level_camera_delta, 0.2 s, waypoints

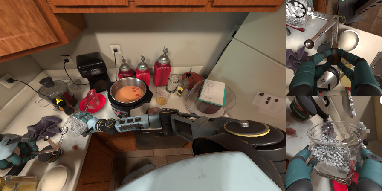R -374 559 252, -94 27 20, -13 -85 51, 104, tips 18 -59 132, 19 61 131, -19 58 132, -19 -56 131. L -480 464 73, 2 100 -6, 30 -7 -95, 13, tips 19 14 131, 19 -15 131, -19 -16 131, -19 15 131. Base. Head -25 49. Camera 679, 0 76 65, 100 0 0

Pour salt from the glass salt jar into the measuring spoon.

R501497499502501500486t500526504i500448497m500451496r500548496 L501499499499500500487t499489496i500519491m500519492r500482492 B500500500
